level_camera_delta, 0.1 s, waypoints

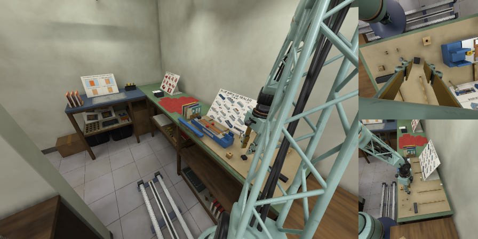R 420 546 541, -1 100 1, -18 -1 98, 42. Base. Camera 648, 0 53 85, 100 0 0

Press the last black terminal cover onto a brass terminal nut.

R503531495498501499500 B500500500
